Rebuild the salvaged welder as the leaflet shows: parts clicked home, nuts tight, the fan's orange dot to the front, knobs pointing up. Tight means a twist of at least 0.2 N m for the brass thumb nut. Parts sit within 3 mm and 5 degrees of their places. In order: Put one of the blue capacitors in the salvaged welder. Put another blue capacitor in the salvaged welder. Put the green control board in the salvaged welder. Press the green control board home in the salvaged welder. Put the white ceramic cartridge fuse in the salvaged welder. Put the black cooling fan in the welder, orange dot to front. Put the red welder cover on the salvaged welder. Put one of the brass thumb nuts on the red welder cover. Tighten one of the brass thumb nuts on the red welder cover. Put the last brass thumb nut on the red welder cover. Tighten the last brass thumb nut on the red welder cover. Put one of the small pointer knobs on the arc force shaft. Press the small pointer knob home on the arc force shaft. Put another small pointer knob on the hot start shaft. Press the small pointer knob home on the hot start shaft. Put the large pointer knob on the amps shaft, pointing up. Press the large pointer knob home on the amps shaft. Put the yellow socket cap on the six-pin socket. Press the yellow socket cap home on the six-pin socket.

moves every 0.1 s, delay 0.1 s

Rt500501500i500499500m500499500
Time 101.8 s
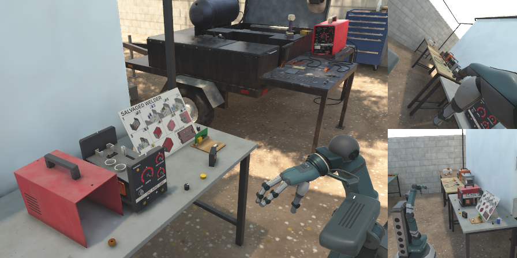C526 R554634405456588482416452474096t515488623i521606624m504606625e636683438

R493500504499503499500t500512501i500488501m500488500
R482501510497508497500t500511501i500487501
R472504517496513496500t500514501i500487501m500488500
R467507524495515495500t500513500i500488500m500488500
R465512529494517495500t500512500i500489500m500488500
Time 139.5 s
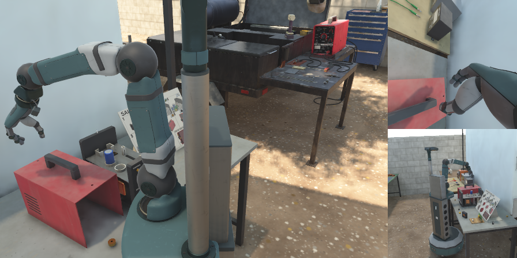C526 R363613468514594532403519485054t515513624i521581626m504581625e465542431

B514500500
hold
hold
hold
hold
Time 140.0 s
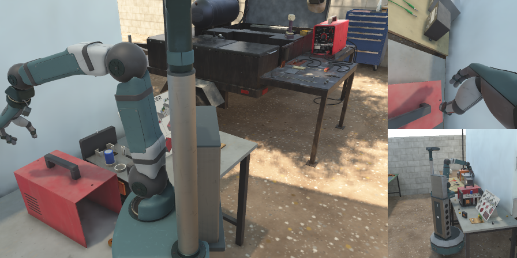C526 R356613468514594532403519485054t515513624i521581626m504581625e459542431

hold
R496500511502496496500
R492500523504492491500
R488501533505488488500
R487501538505485486500
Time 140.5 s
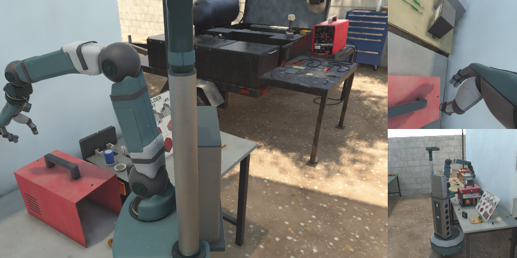C526 R354613475519591536406528478054t515513624i521581626m504581625e454543433

R488501541504484486500
R488501542503484486500
R488501542502483487500
R488501542501482487500
R488501542499482487500
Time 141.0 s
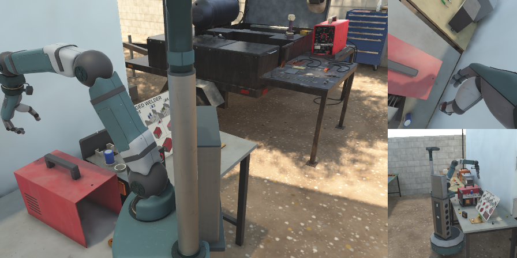C526 R348613496527583548427551454054t515513624i521581626m504581625e433550445

R488501542498482488500
R491502539497482489500
R494504536497483490500
R499510533496483491500
R504516529495483492500
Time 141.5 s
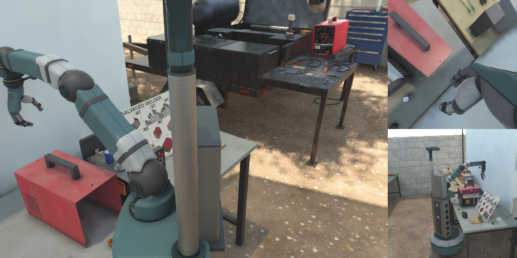C526 R343615516528580554458560432054t515513624i521581626m504581625e413567461

R511522525494483492500
R517528521493484493500
R522534518492484493500
R526538516491484494500
R528540516491485494500
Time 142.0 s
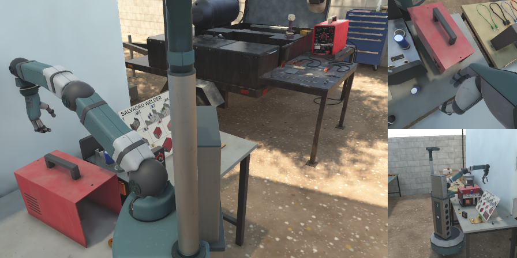C526 R351629529523583551489554417054t515513624i521581626m504581625e408579472

R528541516490485495500
R528541517489485495500
R528541517488485496500
R528541517487485497500
R528541517487486498500
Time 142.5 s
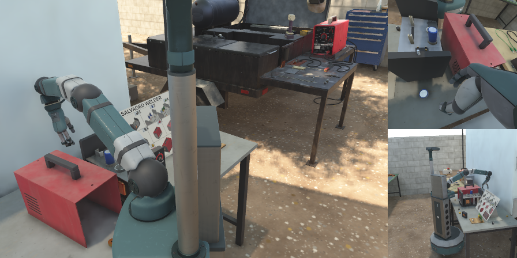C526 R366652537517590539518536408054t515513624i521581626m504581625e411584480

R526538516487488499500
R523534514488489500500
R518528511490491500500
R514521508492494501500
R507512505496497500500
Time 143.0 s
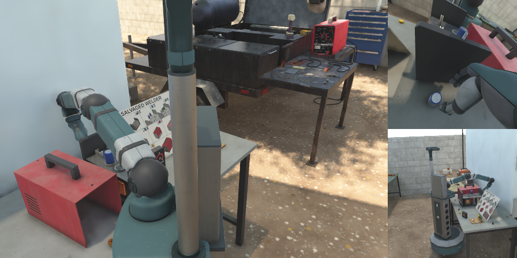C526 R378670544512597521537516408054t515513624i521581626m504581625e413596490

R502504501499499500500
R499500499
hold
R499501500
R500508501
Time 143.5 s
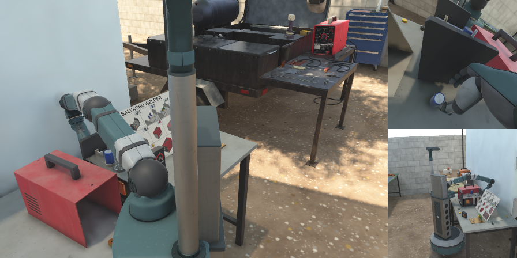C526 R379672545511598519538514409054t515513624i521581626m504581625e414599492

R500516503
R501520504500501500500
R501521504
R501519503
R501518503
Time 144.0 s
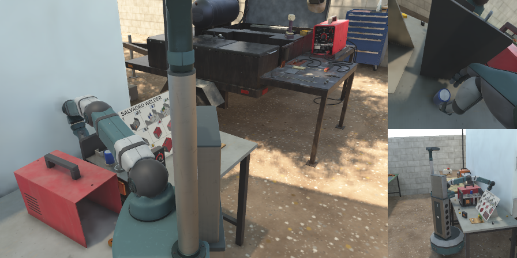C526 R380681547511598519538514408054t515513624i521581626m504581625e413604494

R501515503
R501512502501501500500
R501507501
R501505501
hold
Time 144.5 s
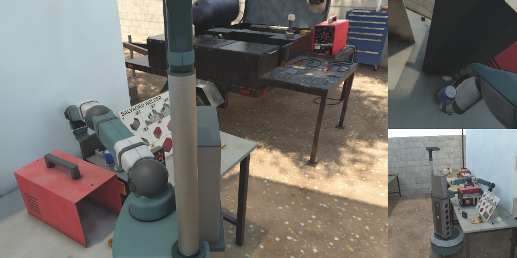C526 R380687548511597520537514408054t515513624i521581626m504581625e413609495

hold
hold
Rt500505500i500495500m500495500
hold
Rt500505500i500495500m500495500
Rt500504500i500494500m500495500
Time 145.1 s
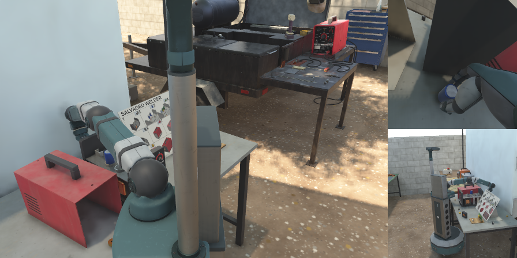C526 R380688548511597520537514408047t515516624i521578626m504578625e413609495

Rt500504500i500494500m500495500
Rt500504500i500494500m500495500
Rt500504500i500494500m500495500
Rt500504500i500494500m500495500
Rt500504500i500499500m500495500
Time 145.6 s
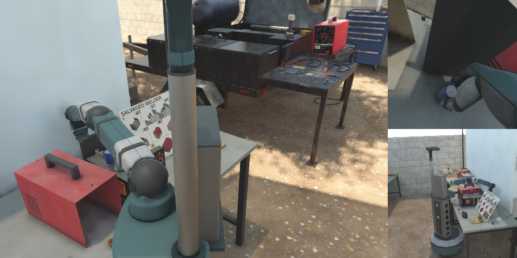C526 R380687548511597520537514408035t515521624i521570626m504571625e413609495

Rt500499500m500495500
Rt500502499i500496499m500499499
Rt501512497i500489497m500497498
Rt502522495i500485496m500495498
Rt502522495m500494498
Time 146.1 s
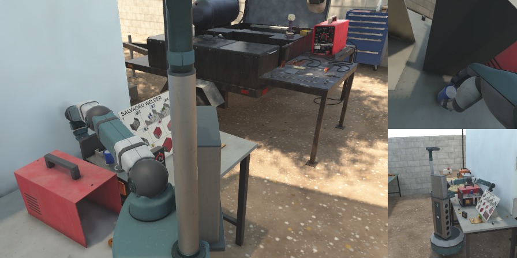C526 R380688548511597519537514408030t515522624i521567625m504567625e413609495

R500497500i499486496
R500492500
R500486500
R500480499
R500476500t502521494i499484495
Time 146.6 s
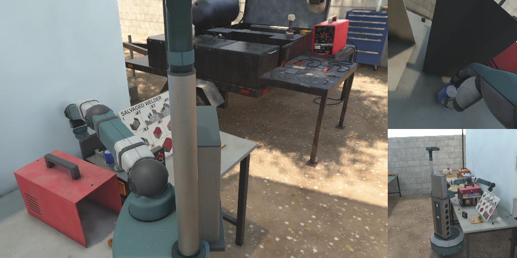C526 R380684548511597519537514408028t515524624i521567626m504566625e413608495

R500476500t503524493i499482494m500493497
R501482500t503527491i499481493m500492497
Rt503528491i499480493
Rm501492497
hold
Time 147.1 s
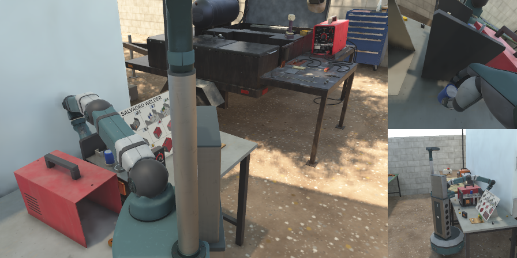C526 R380675548511597520537514408027t515524624i521567625m503566625e414603494

hold
R495484494502503499500
R489467487505505498500
R486455478507506497500
R484453473507506497500
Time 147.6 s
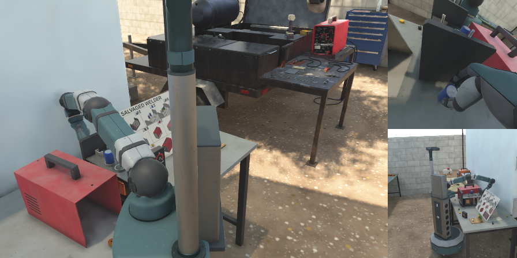C526 R378669546513597522534517407028t514524624i522566625m504566625e414598491

R484453468506505497500
R483454463504502496500
R483456459502500496500
R484459457502498496500
R486461455502497497500
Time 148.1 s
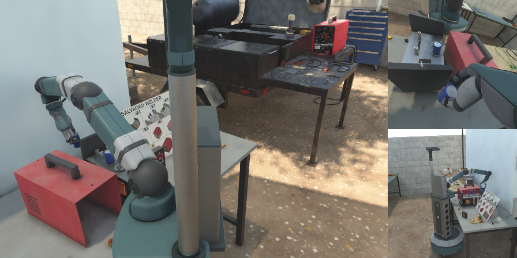C526 R369644528521593531529524407027t514524624i522566625m504566625e412580477

R492462455501496497500
R511469459499495497500
R533478467496495498500t505528491
R552491481494497499500
R561502493493499500500
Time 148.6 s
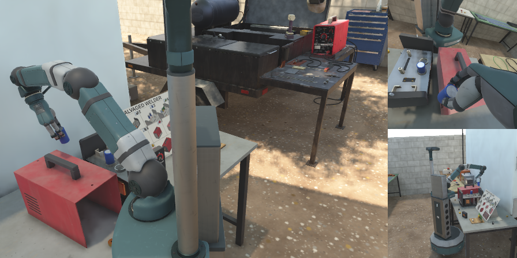C526 R371627505523592532537523410027t514524624i522566625m504566625e418564462

R564507499493501500500
R564508499492502501500
R564509498492503502500
R562512497493503502500
R555516493495503503500
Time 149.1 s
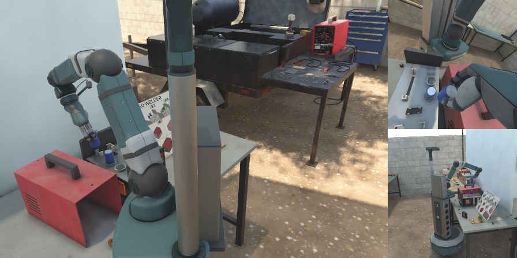C526 R404629502521596521536512407028t515524624i522567625m504566625e439550456

R545521488496501504500
R529525485498499504500
R515527486500497504500
R506526490501497503500
R503523494
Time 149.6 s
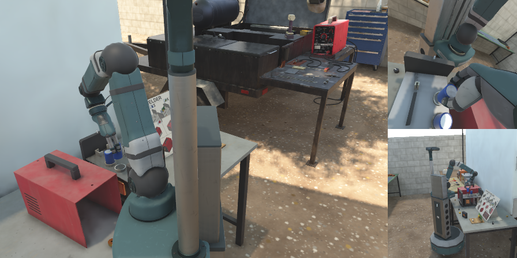C526 R424641496514598515535510407027t515524624i522567625m504566625e449546450

R502514498
hold
Rt503525493i498481494m500493498
Rt503519495i499485496m500495499
Rt503524493i499482494m500493498
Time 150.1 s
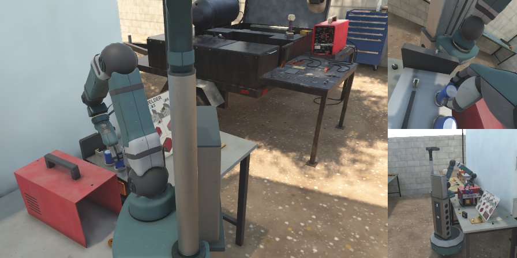C526 R424647494512598516536511407028t515524624i522567625m504566625e449546451

R500502500500499501500t505535486i499474490m501489496
R501504501t505537485i499472489m501488495
R501505501t505539484i499470488m501486495
R500505500
R500505500
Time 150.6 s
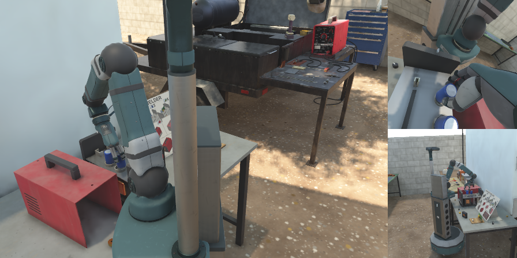C526 R425649495511598516537511408025t515525624i528565626m504565625e449546451

R500505500t507539483i500470487
R500506500t506544479i503467485m501485494
R500508501t506548475i503464483m501484493
R500509501t505551472i502461480m502482492
R499509502i500461480m502482492
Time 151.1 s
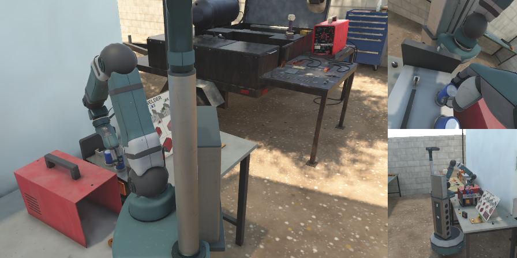C526 R425651494511598516537511408026t517525624i519567626m503565625e448547452

R499510502t505550472
R498511502i499462481
R498511501
R498513500
R500500501500500500500
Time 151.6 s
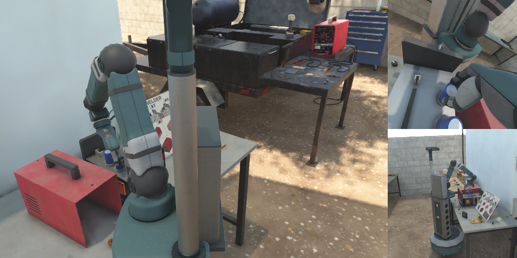C526 R425653495511598516537510408026t516525624i521566626m504566624e447547453

R499499501
hold
hold
hold
hold
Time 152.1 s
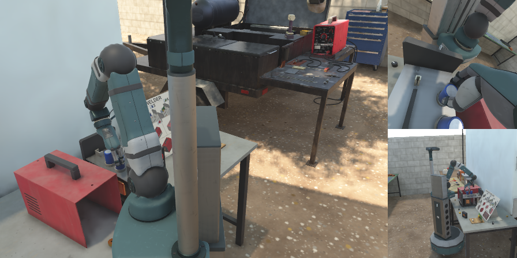C526 R425652495511598515536510407026t515525624i521566626m504566625e447547453

R500500501500500500500
hold
R499500500
hold
Rt507545478i498468485m501483493
R497501499t502521495i499486496m500493498
R495501498502500500500t500499500i500501500m500501500
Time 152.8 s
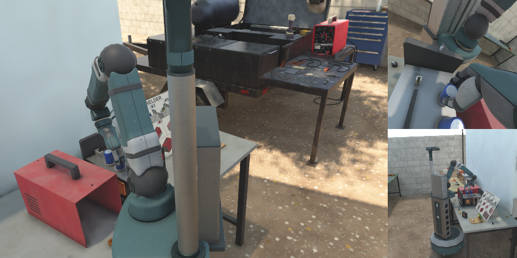C526 R426652495511598514536509407026t514525624i522566626m504566625e448547454

Rt500497500i499503500m500503500
Rt500496499i500504499m500505500
Rt500488499i499513499m500514500
Rt500490500i499513499m500511500
Rt501495500i500508500m500506500
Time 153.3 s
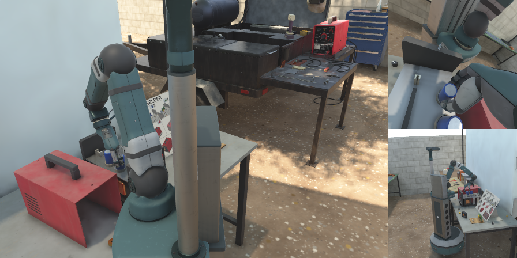C526 R425653495512598516536511407045t514516624i521575625m504576625e447547453

Ri500501500
Rt500502500
hold
Ri500499500
R500499500
R499493499500499500500
R498484497t500503500i500497500m500497500
R500476497503502501500t500507500i500493500m500494500
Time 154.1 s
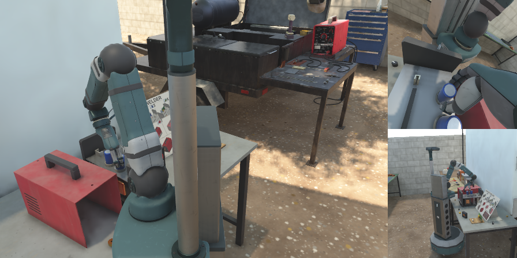C526 R424651495511598516537511408050t515514624i521579625m504579625e448547452

R504472499507506502500t501518497i500489498m500495499
R509476503511511502500t500506500i500495500m500496500
R513484506514516503500i500497501m500496501
R514489508515518503500t500498502i500499501
R514491509515519504500t500501501i500497500m500496500
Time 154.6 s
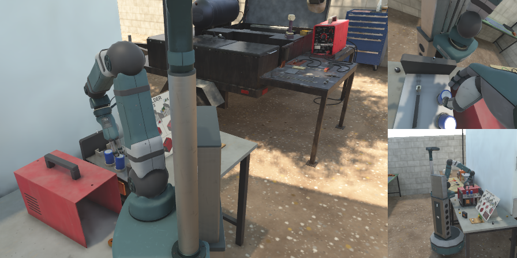C526 R428640496511595529523526406032t515525623i521571625m504572625e456543441

R512493511514519504500t501504499i500495499
R511495514513519504500t502524493i500483495m500491497
R511497518512518504500t500505499i500497499m500498499
R510499521512518504500t501515496i500492498m500494499
R508502526512518504500t499488504i500509503m500503502
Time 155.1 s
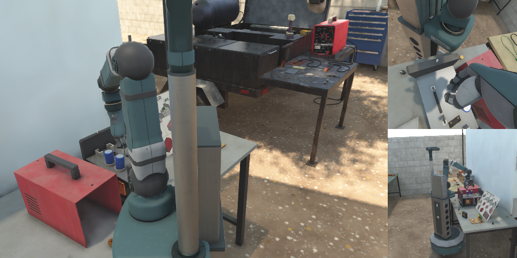C526 R435636504518586547488549414008t516538621i521558622m504564624e463542432

R507505530512518505500t499489503
R507508536511518505500
R508510540511518505500
R508512542511517505500
R507512543512517505500
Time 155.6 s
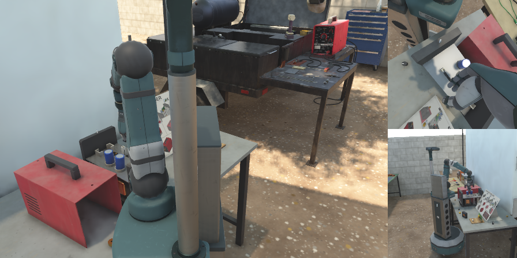C526 R439638519528578555460562432025t515527624i521567625m504567625e461543437

R507511541511516505500
R507510538510514505500
R506508531509511504500
R504506525507508503500
R502503515504505502500
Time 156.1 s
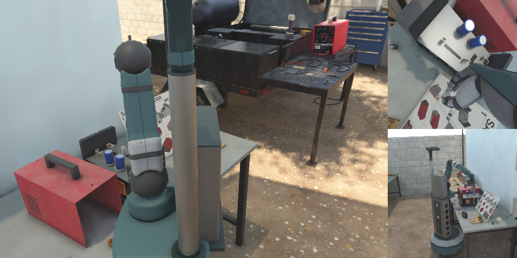C526 R443644540539571559438568460026t515526624i521567625m504567626e459545449

R501502506502502501500
hold
hold
hold
hold
B498500502
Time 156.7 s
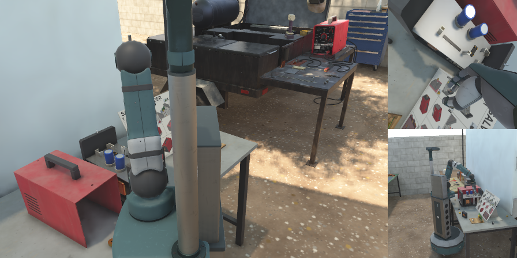C526 R444645546540568561434568467026t515526624i521567625m504567626e459545451

B488500511
B474499526
R502499499 B459499541
B449498550
B442497556
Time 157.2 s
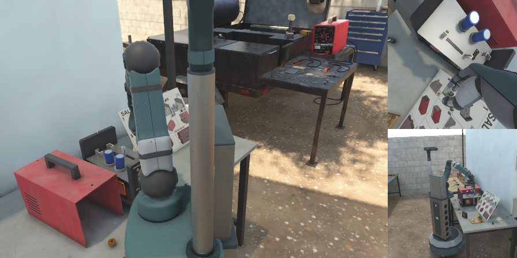C526 R446645543536568563437568463026t515526624i521567625m504567626e467545450

R500500500 B440497559
B444497554
B452498547
B464498535
B478499521
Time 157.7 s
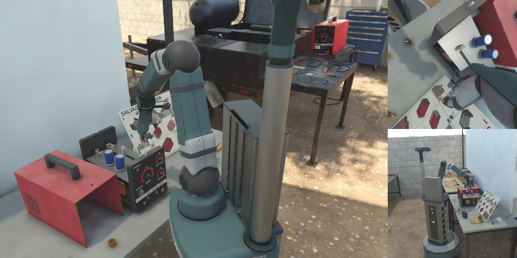C526 R454645537523569569445568451026t515526624i521567625m504567626e493545449

hold
R499501501
hold
hold
R501499500
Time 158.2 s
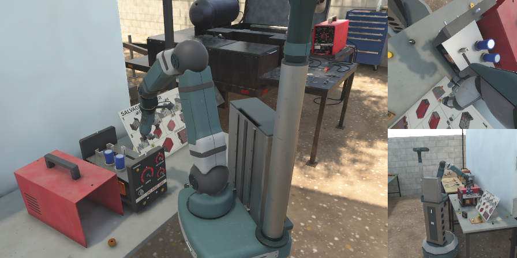C526 R455645536520568570447568449026t515526624i521567625m504567626e497545450

hold
hold
R500500500
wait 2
R506504507502505503500
R512509515505511505500
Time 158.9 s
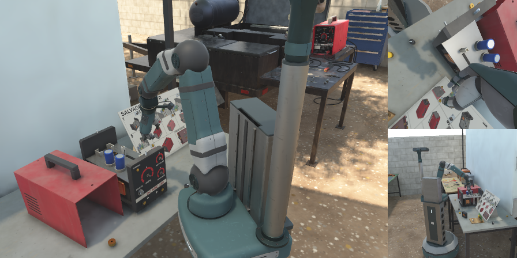C526 R455645536520568570447568449026t515526624i521567625m504567626e497545450

R516513522507514508500
R518514526508516509500
R520515527509518510500
R522516528509518511500
R522516528510517511500
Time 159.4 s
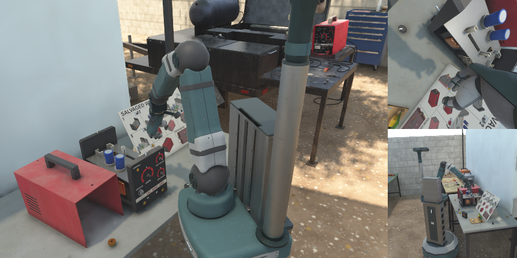C526 R463651547530563572428564474026t515526624i521567625m504567626e498546455

R522515529510517511500
R522516529510517511500
R522516529510516512500
R522516529511516512500
R523516530511515512500
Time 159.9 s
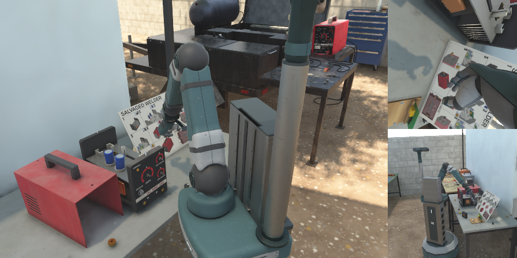C526 R475659563540558571413549509026t515526624i521567625m504567626e498550466

R523516530511515512500
R523517530511514512500
R523517530512514513500
R523516530512513513500
R522515528511511512500
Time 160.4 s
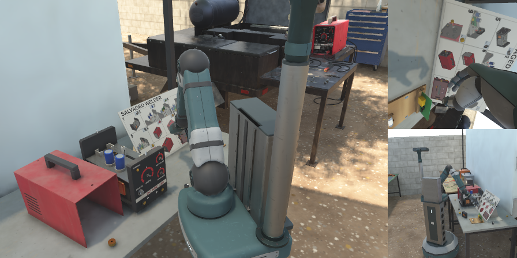C526 R487668578546554570412523540026t515526624i521567625m504567626e499559481

R519514525510510510500
R516512520509507509500
R512509515507505507500
R507504508504503503500
R503501503501501501500
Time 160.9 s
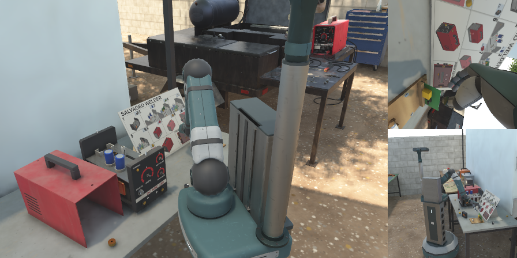C526 R496674590548551571417500556026t515526624i521567625m504567626e502569493

R500500500
hold
R500501501
R505504506501501499500
R509509511
R510511514501502499500
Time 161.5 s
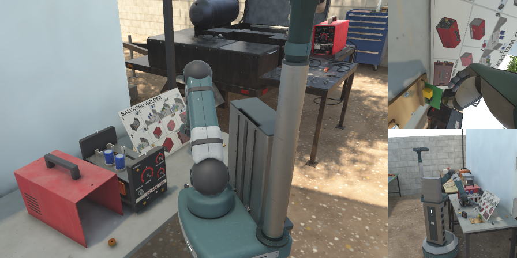C526 R498675592549551571418498557026t515526624i521567625m504567626e502571494

R510512514
R510511513501502500500
R510509512501502500500
R508507511
R506506508
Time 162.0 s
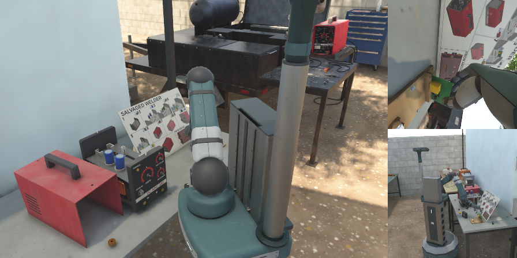C526 R503681599552549570420498560026t515526624i521567625m504567626e504577500

R504504506501501500500
R503503504
hold
hold
Rt500506500i500495500m500494500
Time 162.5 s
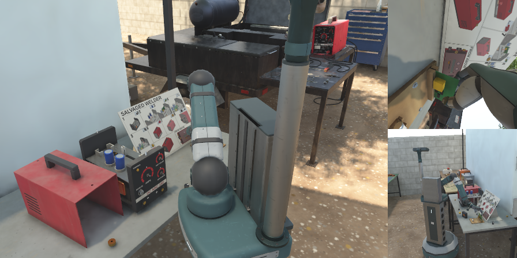C526 R505683602553548570421498561026t515526624i521567625m504567626e505580502

hold
Rt500506500i500494500m500494500
Rt500505500i500494500m500494500
Rt500505500i500494500m500494500
Rt500505500i500494500m500494500
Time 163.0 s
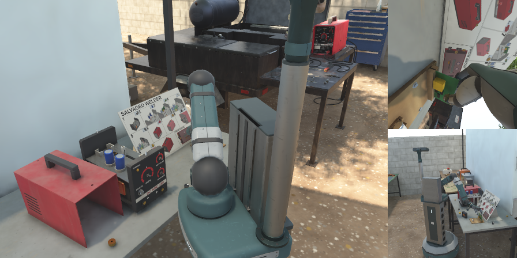C526 R505683602553548570421498561011t515534625i521559626m504559626e505580502

Rt500505500i500494500m500494500
Rt500505500i500494500m500497500
R500499500t500505500i500498499m500500499
R501495500t500504499i500495498m500496498
R501490499t502519491i499485493m501491495
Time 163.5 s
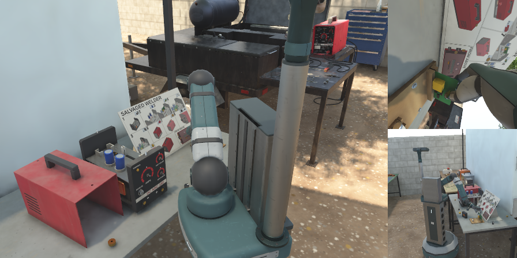C526 R505683602553548570421498561000t515540625i521554626m504555626e505580502

R500482499t504533481i497474487m501485493
R500476500t505540474i496469482m501483491
R501474500t505539475i496471483m501485492
R501479500i496471483m502486492
R500488500t504532482i497474486m500487493
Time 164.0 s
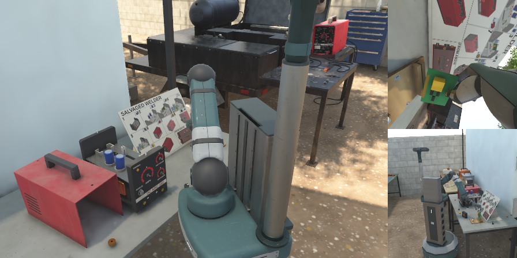C526 R505674602553548570421498561000t516543623i522552625m505552625e505574498

R500495500t502527486i497478489m499489494
Rt502531483i497475487m499488493
Rt501535479i497472484m498488493
R498499498t503538476i497470482m501487493
R487494491498498500500
